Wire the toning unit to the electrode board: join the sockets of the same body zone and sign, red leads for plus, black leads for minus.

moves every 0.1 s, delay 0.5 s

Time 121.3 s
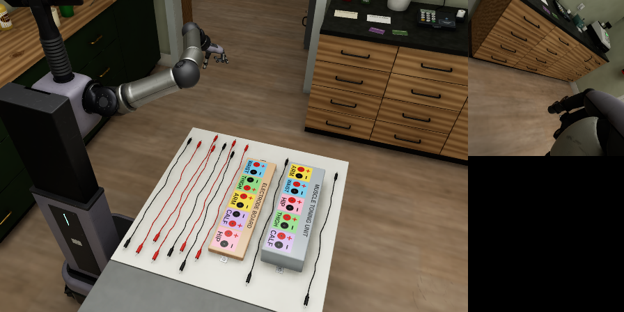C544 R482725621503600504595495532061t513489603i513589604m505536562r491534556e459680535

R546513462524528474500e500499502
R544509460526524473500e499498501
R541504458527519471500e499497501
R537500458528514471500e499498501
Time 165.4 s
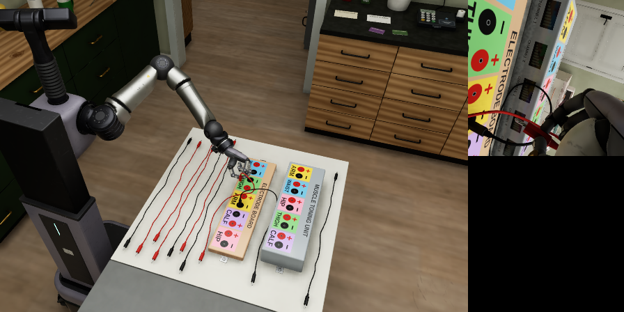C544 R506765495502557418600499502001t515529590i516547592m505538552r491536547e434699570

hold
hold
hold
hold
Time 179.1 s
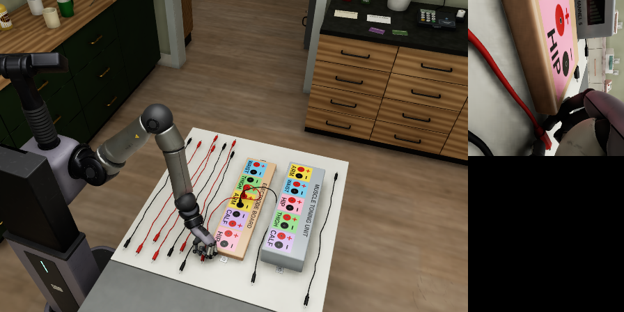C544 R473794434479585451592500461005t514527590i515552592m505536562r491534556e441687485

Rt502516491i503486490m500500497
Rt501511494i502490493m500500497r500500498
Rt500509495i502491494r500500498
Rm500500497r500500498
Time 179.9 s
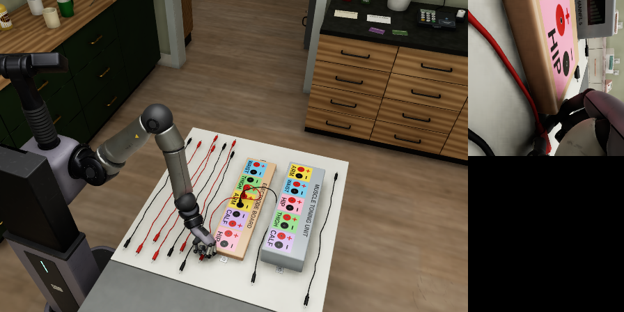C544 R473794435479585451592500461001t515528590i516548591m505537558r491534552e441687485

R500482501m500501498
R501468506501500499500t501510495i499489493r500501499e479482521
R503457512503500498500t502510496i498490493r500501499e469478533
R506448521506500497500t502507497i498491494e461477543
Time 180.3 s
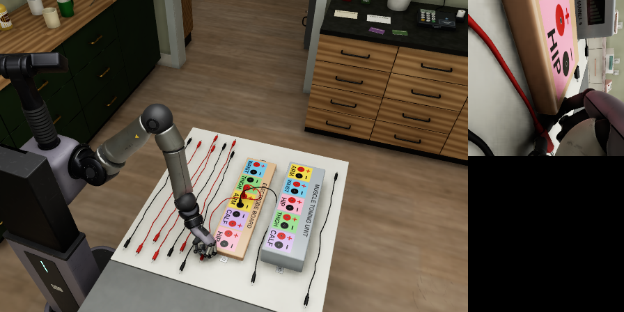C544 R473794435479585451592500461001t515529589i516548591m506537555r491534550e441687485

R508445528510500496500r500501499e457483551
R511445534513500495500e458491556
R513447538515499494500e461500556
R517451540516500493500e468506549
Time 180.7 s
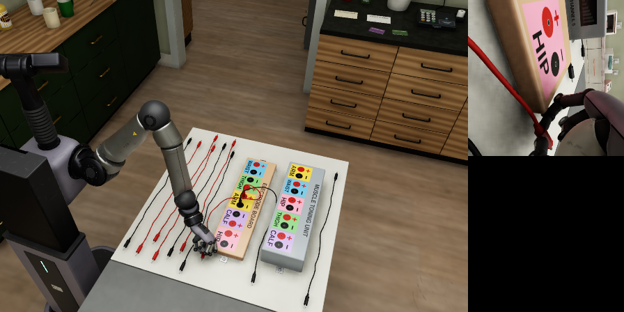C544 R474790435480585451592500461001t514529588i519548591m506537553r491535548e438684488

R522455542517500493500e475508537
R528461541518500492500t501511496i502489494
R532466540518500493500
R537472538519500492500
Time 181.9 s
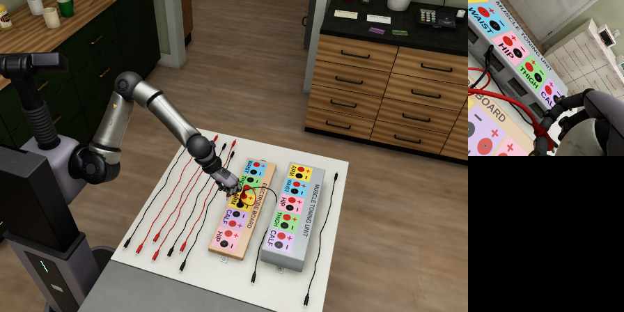C544 R496750469500600498592500461001t514529589i518548592m506538553r491536547e417680516

R544495538520500491500t503522485
R545497539520500491500
R545499540520500491500e526513480
R545501541519500491500e528516481
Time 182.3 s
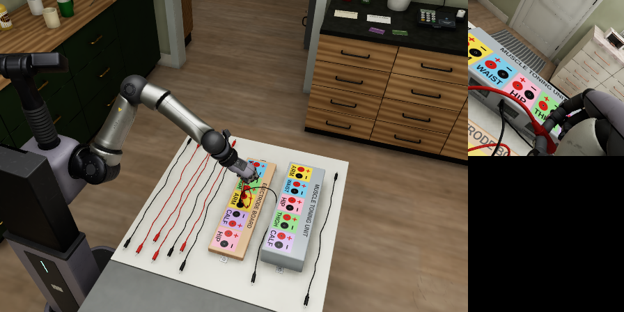C544 R512747481509597521592500461000t516530589i516548592m506538553r491536547e422680511

R545502542519501491500e529521483
R546505542518501492500e532527487
R547510542517500492500
R547518538516500493500
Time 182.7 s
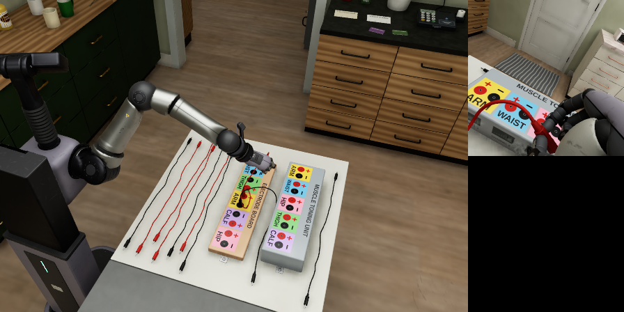C544 R527745494518589542592500461000t515530589i516548592m506538553r491536547e430682505

R545526533515500493500
R539532522513501494500
R530535511510501495500
R521533501
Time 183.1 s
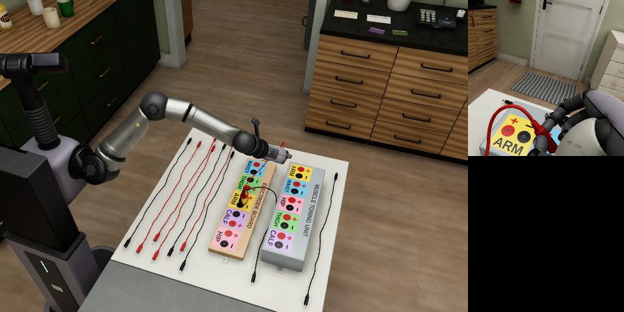C544 R542746509525577559592500461000t515530589i516548592m506538553r491536547e439688500

R513527497503500498500
R507517496t503518489i505480485
Rt502514492i504484488m500501499r500501499
Rt501510496i503487492
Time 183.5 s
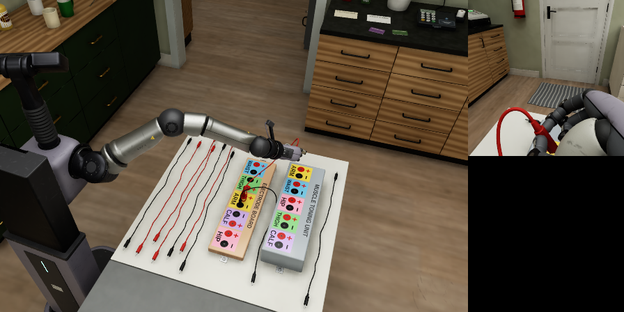C544 R557753521530563571592500461000t515530589i516548592m506538553r491536547e451703498

Rt501509496i503488492
hold
Rm500499501r500499501
hold
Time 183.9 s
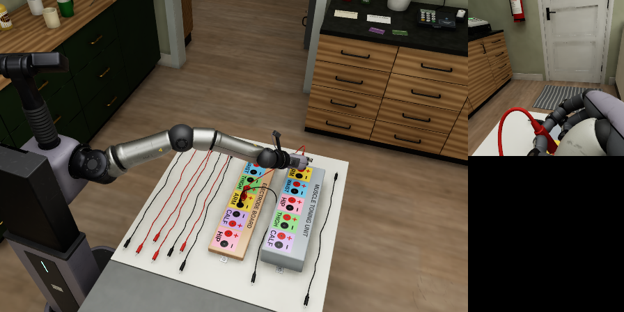C544 R563762521532559574592500461000t515530589i516548592m506538553r491536547e456715495

hold
hold
hold
hold
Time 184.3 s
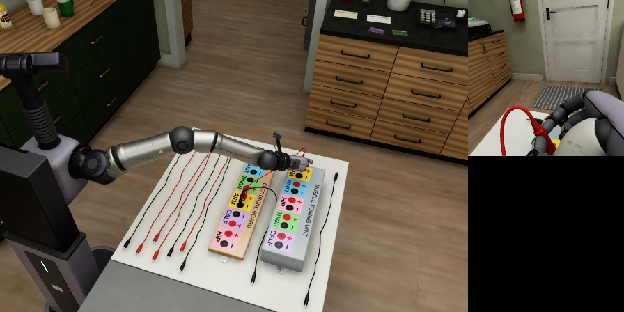C544 R564763521532559574592500461001t516529590i515548592m505539552r491537546e456716494

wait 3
R501504504503500498500
R503508506507500495500
R504511507509500494500
R504510506510500493500
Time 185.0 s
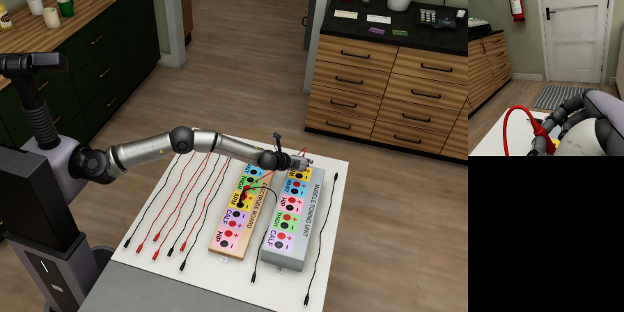C544 R564763521532559574592500461001t516529590i515547592m506538553r491536547e456716494

R503509503508500494500
R501507501506501495500
Re503508492
R499502500502500498500
hold
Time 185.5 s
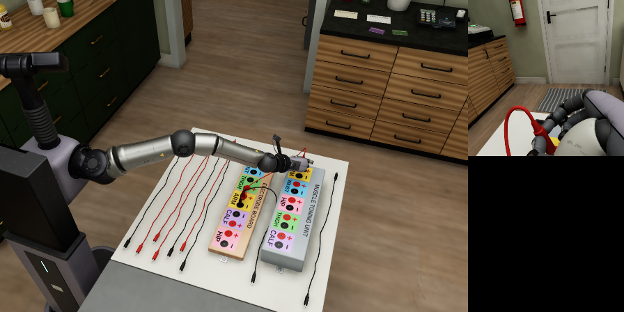C544 R565765522534553578592499461001t516529590i515547592m506538553r491536547e457719492

R498499500
hold
Rt500510495
hold
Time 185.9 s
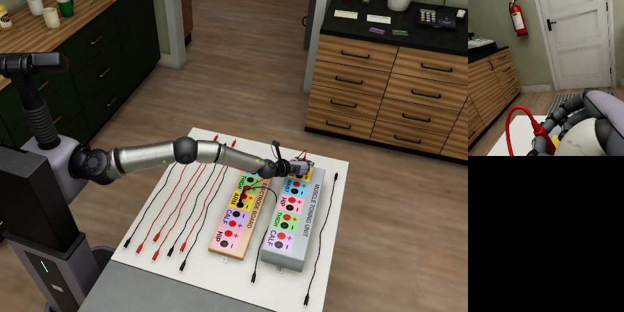C544 R566768523537545581592497460001t516529590i515547592m506538553r491536547e459724490

R498500499
R498502499
R497503498
R497504498
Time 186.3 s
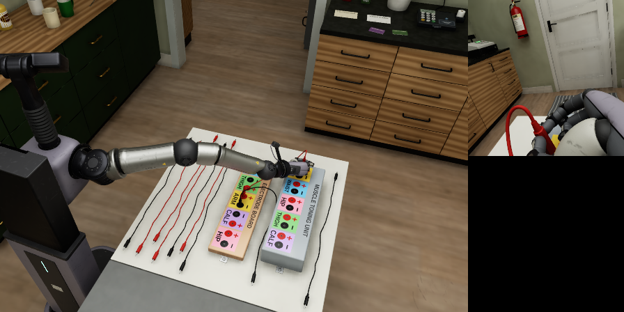C544 R566768523537544582592496460001t516529590i515547592m506538553r491536547e459724488

R497504498
R497503497501500499500
R497502497501500498500t500513494i503486490
R497501496501501497500t501515492i504484488
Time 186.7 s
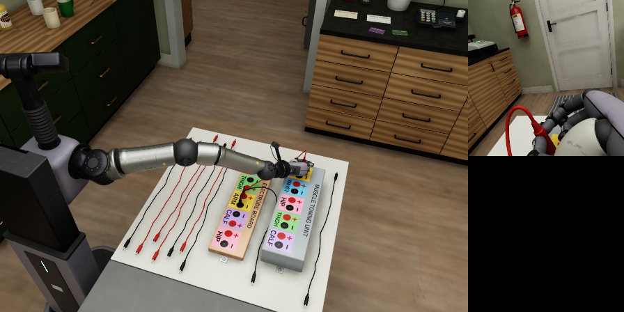C544 R566769523537544582592496460001t515529590i515547592m506538553r491536547e459724488

R497501496501501496500t501518490i504482486
R496502496502500496500t502520488i505480484
R496501496502500496500t502522486i505479482
R495500496502500495500t502523485i505478480
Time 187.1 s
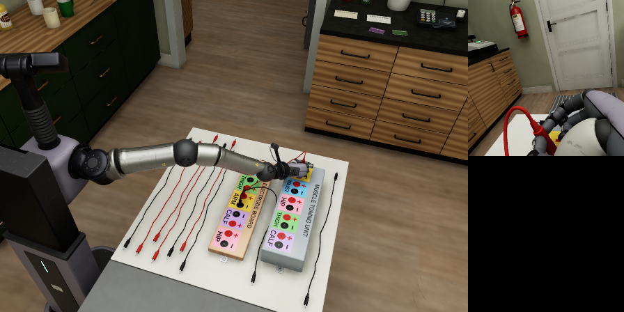C544 R565770523537544582592496460001t515529590i515547591m506538553r491536547e459724488

R496500496502500496500
Rt502522486
hold
hold
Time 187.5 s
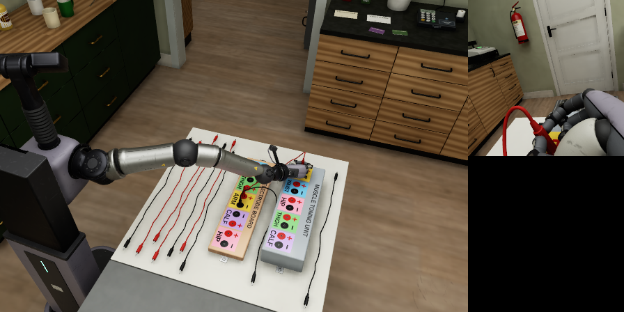C544 R565770522539541582591493460000t515529590i516547591m506538553r491536547e459724487

hold
R498498500t502520487i505479482
R498495500t501518490i504481485
R498493500t501516491i504482486
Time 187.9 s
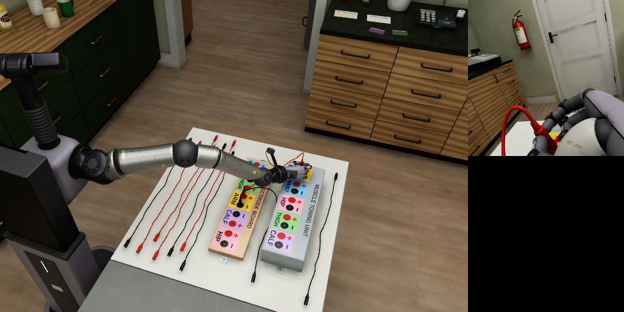C544 R564769521541538583591490460000t515530589i516547591m506538553r491536547e459723486

R499491500t500512494i503485489
R498491501t500507497i502489493m500501499r500501499
R498493501t500504499i502492495
R498495501
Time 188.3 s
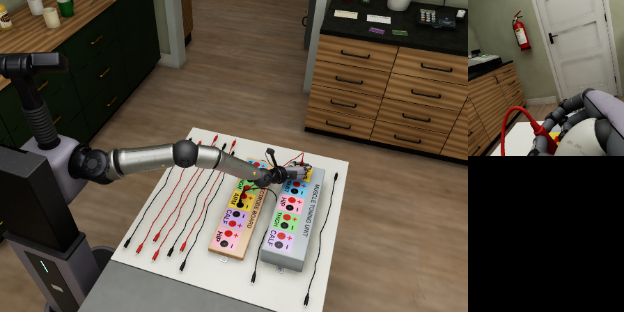C544 R564769520541537583591490460000t515530589i516547591m506538553r491536547e459723486

Ri500493495
R499498500m500499501
Rr500499501
hold
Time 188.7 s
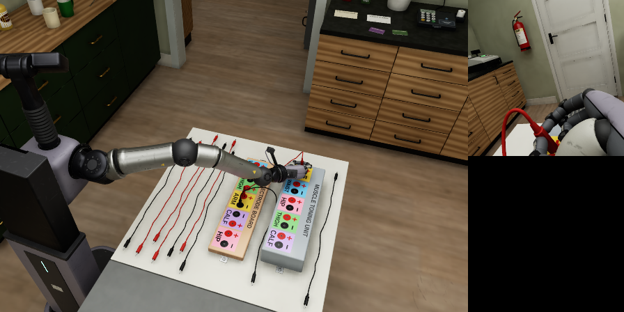C544 R564768520541537583591490460001t514529590i516547592m505538552r491536547e459721485

hold
R498499506501500500500
R498499511502500500500
R499501512503500500500
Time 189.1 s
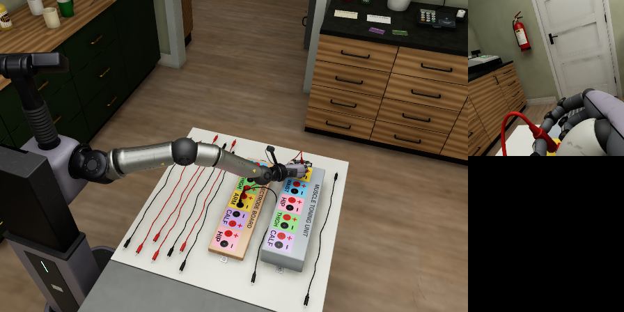C544 R564767520541537583591490460002t513528591i516547591m505538552r491537546e458721485

R499503508
R499503504
Rt502506497i501494496
hold
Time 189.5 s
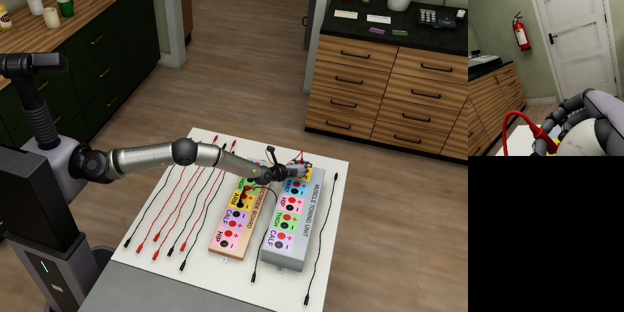C544 R564767521541537583591490460002t514528591i516547591m506538553r491536547e458721486

hold
hold
hold
R498499500
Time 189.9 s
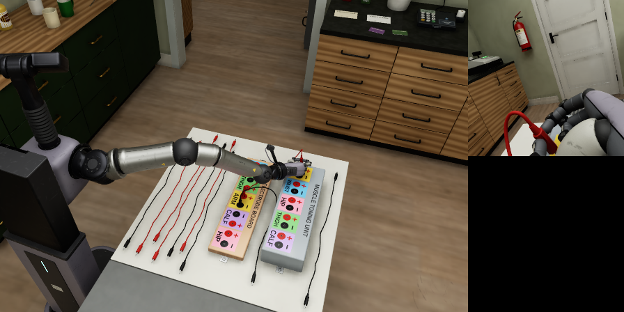C544 R564768524541535584591491460002t514528591i516547591m506538553r491536547e459722487

hold
hold
R498498500
hold
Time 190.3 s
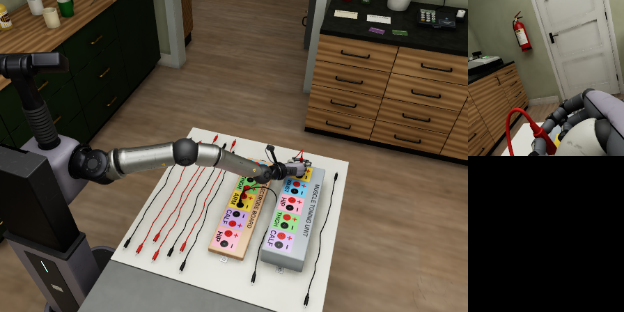C544 R564768524541535584591491460002t515528590i515547591m506538553r491536547e459723487

hold
hold
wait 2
R500499499503500500500
R501500497505500500500
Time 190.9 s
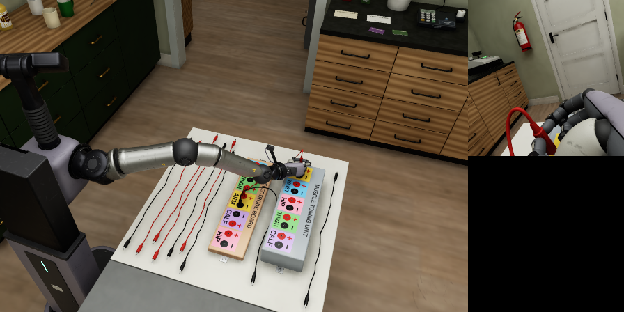C544 R564768524541535584591491460002t515528590i515547591m506538553r491536547e459722487

R501500495506500501500
R501500495506500501500
R500501496
R499502498
R499503499
R498504499
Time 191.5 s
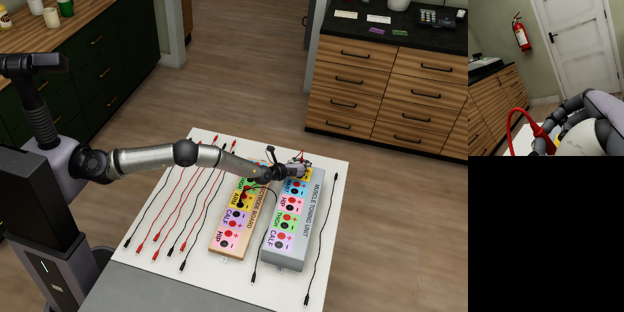C544 R564768523541532585591493459002t515528590i515547591m506538553r491536547e459723486

R498503498
R497501497
R496500496
R496500495
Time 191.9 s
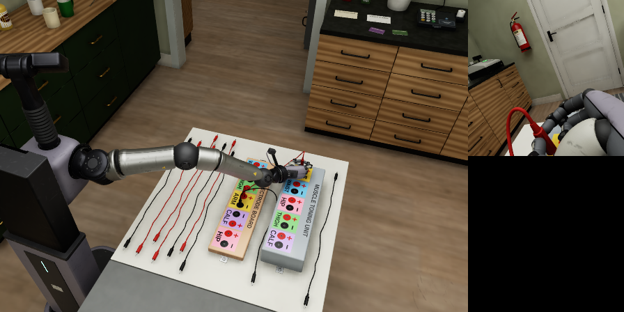C544 R564768522540529587591495459002t515528590i515547591m506538553r491536547e459725485

hold
hold
hold
hold
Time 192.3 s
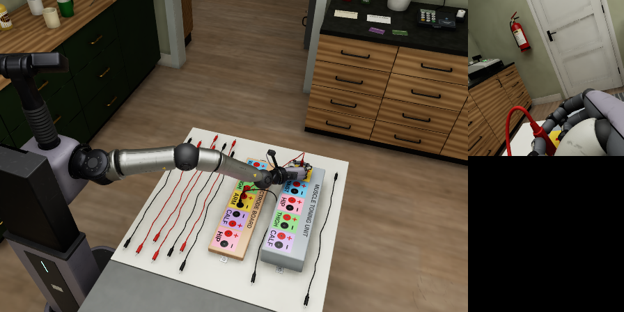C544 R564769522540529587591495459002t515528590i516547591m506538553r491536547e459726485

hold
Rt500508497i502493496
Ri501493496
R498500500t500506498i501494497
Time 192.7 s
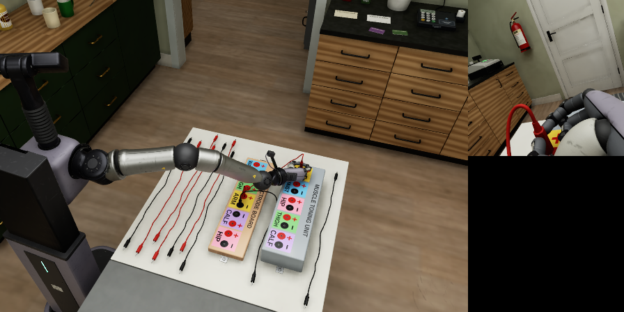C544 R564770521540529587591495459002t515528590i515547591m506538553r491536547e459725484

R498501500
Rt500507497i502492496
R499502500t500509496i502491495
Rt500510495i501490494
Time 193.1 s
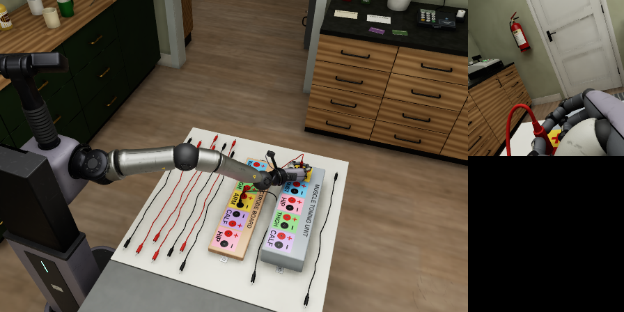C544 R564770521540529587591495459002t515528590i516547591m506538553r491536547e459725484

Rt500512494i500489493
Rt500513493i499489492
Rt500514492i499488492
Rt501514493
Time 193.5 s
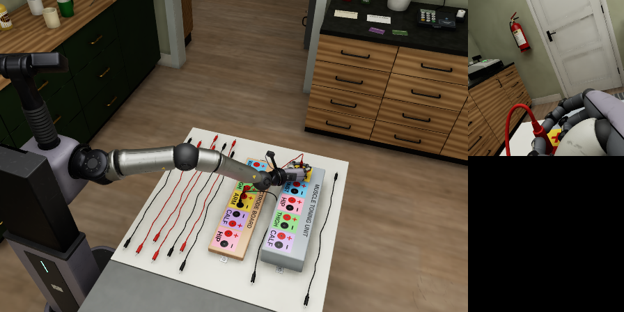C544 R563770521540529587591495459002t515528590i517547592m506538553r491536547e459725484

hold
hold
hold
R499501500497500501500t502516491i503485489
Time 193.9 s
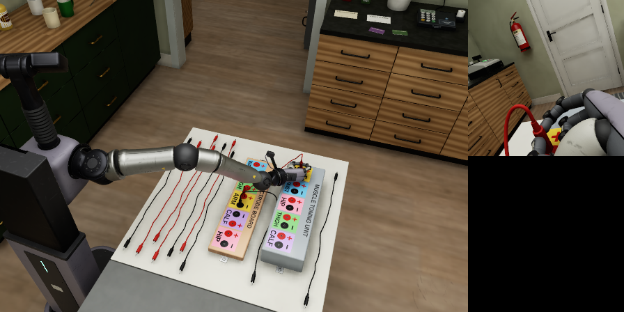C544 R563770521540529587591495459001t515528590i517547591m506538553r491536547e459726484

R499501500494500503500t503523485i504479483
R499501500491500504500t503524484i505479482
R499501499490500504500t503525483i505477481
R499502499491500499500
R499503498493500495500
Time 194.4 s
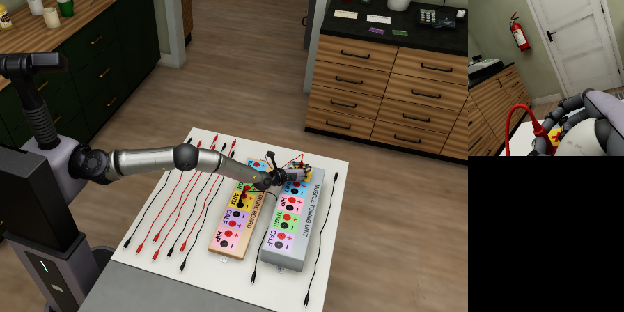C544 R564770521540529587591495459001t515528590i516547592m506538553r491536547e459726484

R499504498494500492500
R499506498495500493500
R499507498496501495500
R499508498498501497500
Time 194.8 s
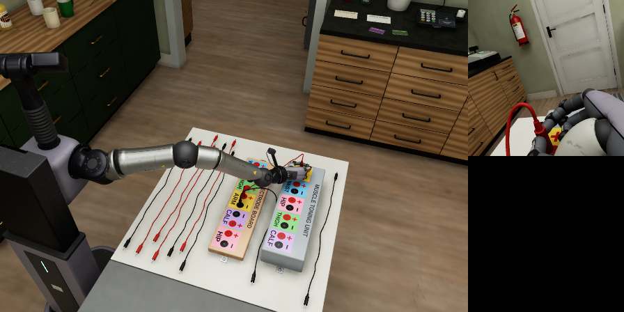C544 R564770521539538584591495460001t515529590i516548592m506538553r491536547e459724485

R499509499
R499511498499500499500
R499511498
Ri506477479
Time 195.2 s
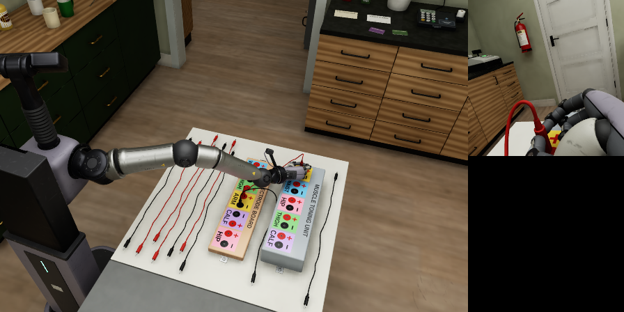C544 R564771521542540582591486461000t516529591i516547592m506538553r491536547e459724487

R500510498
hold
hold
hold
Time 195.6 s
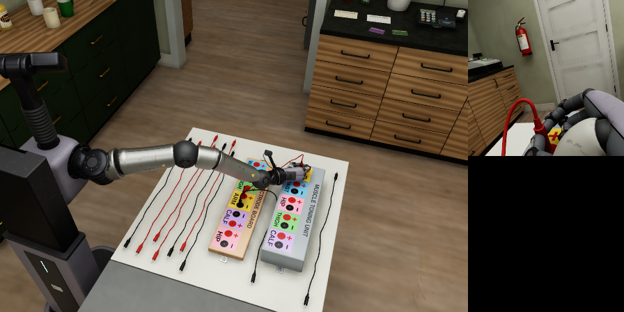C544 R564772521543539581590483460000t518530590i516547592m506538553r491536547e459726487

R499508498
hold
hold
Rt499523484
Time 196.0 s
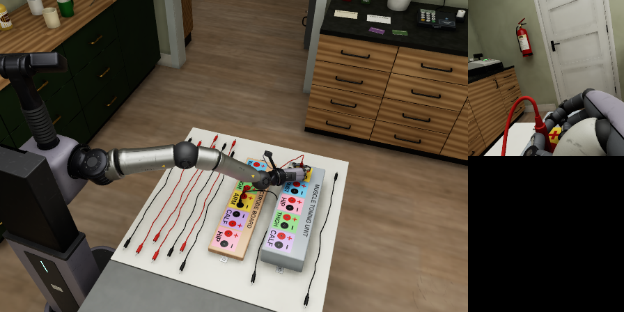C544 R564772521543539581590482460000t518530590i515548592m506538553r491536547e459727487

R499506499
R499500499501500500500
R498496500t498517490i504482486
R498495500t499505498i501494497
Rt501499500i500501500
Rt501498500i500502500
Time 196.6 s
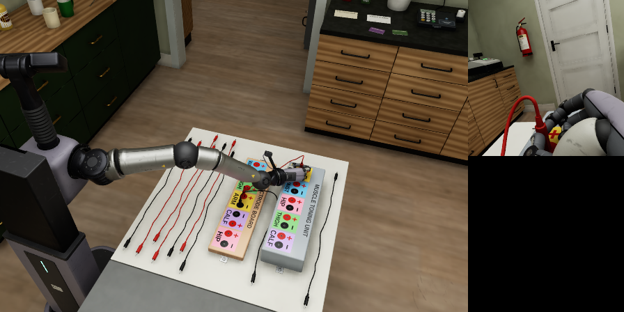C544 R564773521543539581590482461000t518530590i515548592m506538553r491536547e459727488

Rt501497499i500503499
Rt500496499i500504499
Rt498495500i499506499m500499504r500499504
Rt497497501i499504500m500500505
